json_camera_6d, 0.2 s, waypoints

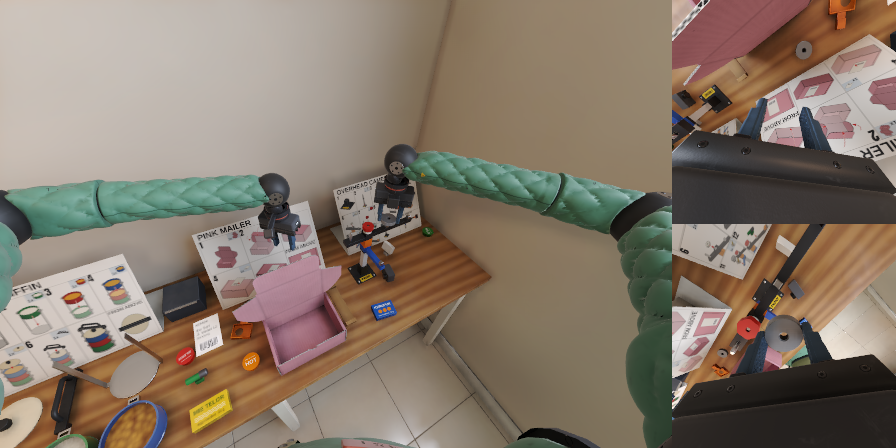R 173 -19 802, -1 72 69, 98 15 -14, 48. L -164 63 778, 0 72 69, -95 -21 22, 46. Base. Camera 865, 0 -72 -69
{"right": {"position": [0.173, -0.019, 0.802], "rotation": [0.206, -0.676, 0.707, 0.978, 0.147, -0.144], "gripper": 0.048}, "left": {"position": [-0.164, 0.063, 0.778], "rotation": [-0.303, 0.660, -0.688, -0.953, -0.209, 0.219], "gripper": 0.046}, "base": [0.000, 0.000, 0.000]}

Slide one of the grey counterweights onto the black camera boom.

{"right": {"position": [0.127, -0.007, 0.798], "rotation": [0.120, -0.685, 0.718, 0.993, 0.088, -0.082], "gripper": 0.038}, "left": {"position": [-0.164, 0.063, 0.778], "rotation": [-0.303, 0.660, -0.688, -0.953, -0.209, 0.219], "gripper": 0.046}, "base": [0.000, 0.000, 0.000]}
